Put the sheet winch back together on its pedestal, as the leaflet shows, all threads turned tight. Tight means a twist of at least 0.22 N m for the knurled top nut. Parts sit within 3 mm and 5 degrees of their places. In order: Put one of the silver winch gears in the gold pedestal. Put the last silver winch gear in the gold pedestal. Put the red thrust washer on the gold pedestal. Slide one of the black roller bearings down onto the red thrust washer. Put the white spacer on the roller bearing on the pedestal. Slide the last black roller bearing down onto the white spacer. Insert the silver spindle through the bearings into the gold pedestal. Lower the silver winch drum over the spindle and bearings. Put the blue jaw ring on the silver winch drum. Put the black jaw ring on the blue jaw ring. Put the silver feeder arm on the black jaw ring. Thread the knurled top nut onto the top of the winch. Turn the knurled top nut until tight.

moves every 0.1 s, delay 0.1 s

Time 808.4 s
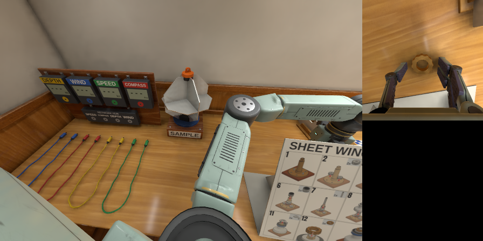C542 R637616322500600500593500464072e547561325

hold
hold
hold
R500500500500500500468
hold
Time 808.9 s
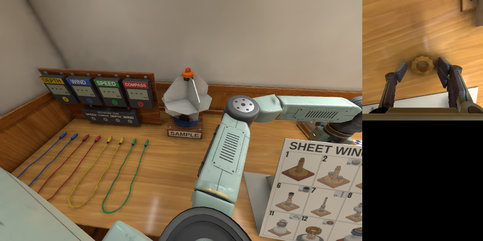C542 R637616322500600500593500464072e547561325

hold
hold
hold
hold
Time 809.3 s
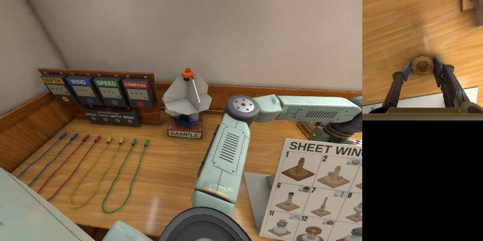C542 R637616322500600500593500464051e547561325

hold
hold
R500498500
R500488500
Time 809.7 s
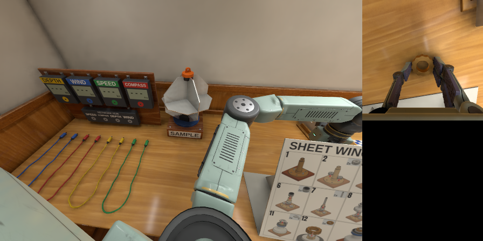C542 R637616322500600500593500464051e547561325

R500474499
R501460495498497498500
R501453491495493496500
R501447487493490495500
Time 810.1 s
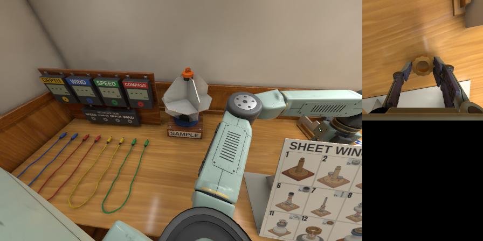C542 R637607321501600499594499465051e546557324

R501444484493489494500
R503445482494489494500
R503445482494489493500e497483495
R504445482494489493500e498483493
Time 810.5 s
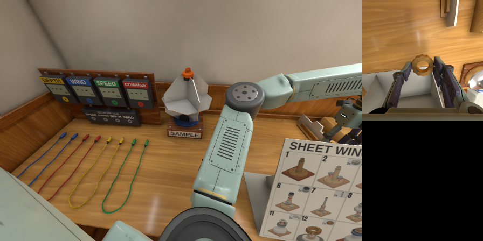C542 R638584315511599491597488481051e544548322

R506445483494489493500e499480491
R508444482494489493500
R509445482494488493500
R511447483495488492500e507484487
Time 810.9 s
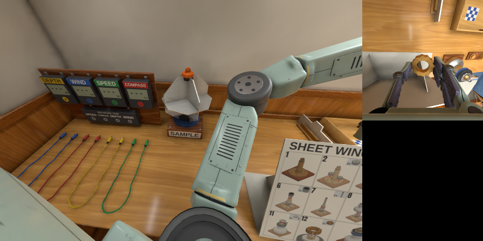C542 R640558306524596485597476500051e544538317

R514447483496488492500e513487485
R519448482496488493500
R524451481496488495500e527482469
R532463477498489498500e539486459
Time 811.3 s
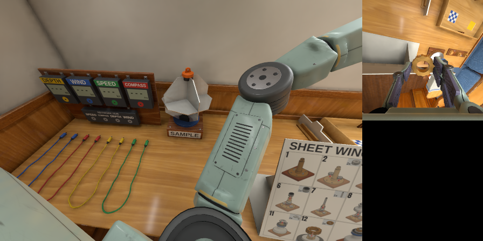C543 R646539300535592484593467517051e549533311

R539480472499490501500
R542499467500490502500
R540513464501490502500
R534523463501489503500
